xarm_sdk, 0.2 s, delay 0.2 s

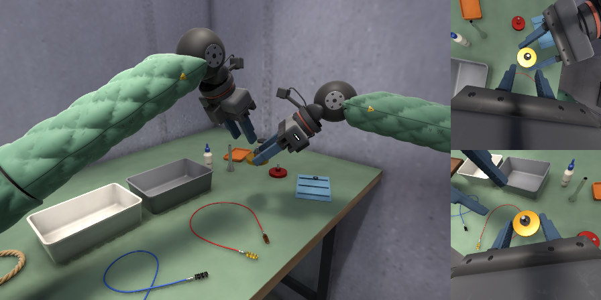R 788 33 127, 22 74 -63, 96 -29 -1, 55. L 763 75 189, 31 -41 -86, -80 -60 0, 40. Camera 172 168 387, 93 -8 -36, -10 -99 -4
right.set_servo_cartesian([787.8, 32.9, 126.8, -179.4, -50.9, 72.5])
right.set_gripper_position(424)
left.set_servo_cartesian([763.2, 75.1, 188.5, -179.8, -30.7, -53.3])
left.set_gripper_position(306)

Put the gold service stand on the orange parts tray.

right.set_servo_cartesian([834.4, 24.7, 125.0, -180.1, -50.9, 70.7])
right.set_gripper_position(348)
left.set_servo_cartesian([705.3, 155.9, 207.2, -179.9, -30.0, -47.3])
left.set_gripper_position(352)
